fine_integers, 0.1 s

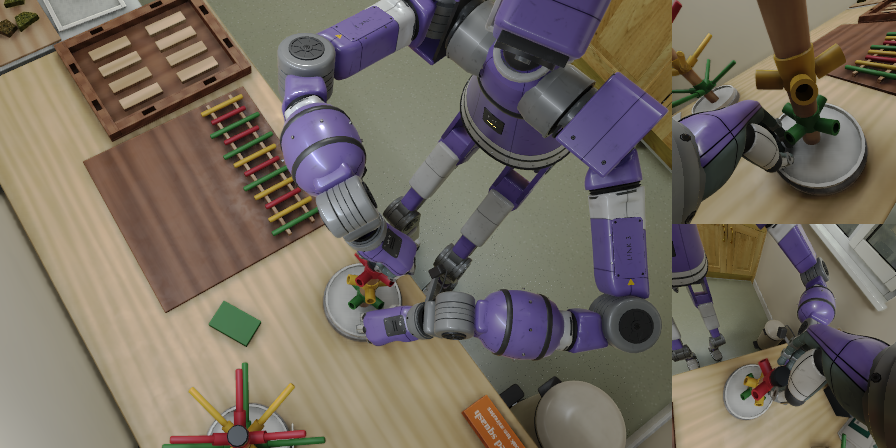R 460 64 264, 6 -18 -98, -49 85 -19, 35, tips 16 21 124, 24 71 125, 6 71 125, -10 40 66. L 476 113 42, -17 -20 -97, -85 52 4, 6, tips 15 -36 124, 24 -58 125, 6 -58 125, -10 -41 66. Base. Camera 817 237 1266, -32 -25 -92, -72 69 6
45965,6357,26351,-8001,30070,-2969,3512,1556,2125,12385,2387,7134,12496,613,7143,12524,-978,4039,6564,47567,11339,4216,14262,-25199,1298,649,1526,-3620,12433,2387,-5752,12504,622,-5786,12542,-991,-4060,6630,0,0,0

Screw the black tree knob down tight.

46140,6374,26267,-6601,30499,-2991,2805,1548,2431,12385,2388,6744,12497,613,6638,12524,-976,4042,6569,47228,11508,2964,14231,-25033,1042,1263,1520,-3548,12430,2352,-5789,12523,626,-7111,13137,-989,-4060,6639,-7,-4,-1
